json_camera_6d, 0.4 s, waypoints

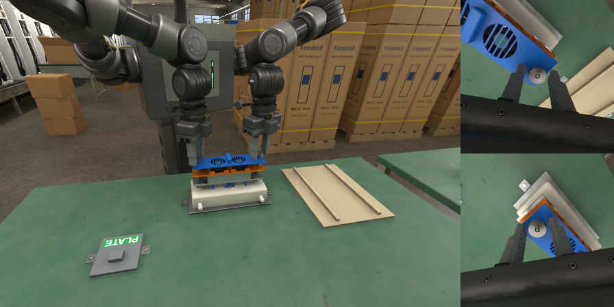R -97 13 616, -2 88 48, 33 -45 83, 35. L 89 -3 650, -2 88 48, 79 -29 55, 35. Base. Camera 472, 2 -88 -48
{"right": {"position": [-0.097, 0.013, 0.616], "rotation": [-0.943, -0.178, 0.280, 0.331, -0.448, 0.830], "gripper": 0.035}, "left": {"position": [0.089, -0.003, 0.650], "rotation": [-0.617, -0.388, 0.685, 0.787, -0.286, 0.547], "gripper": 0.035}, "base": [0.000, 0.000, 0.000]}

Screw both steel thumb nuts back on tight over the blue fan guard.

{"right": {"position": [-0.097, 0.013, 0.616], "rotation": [-0.812, 0.266, -0.520, -0.583, -0.399, 0.707], "gripper": 0.035}, "left": {"position": [0.089, -0.002, 0.651], "rotation": [-0.998, 0.010, -0.057, -0.055, -0.484, 0.873], "gripper": 0.035}, "base": [0.000, 0.000, 0.000]}
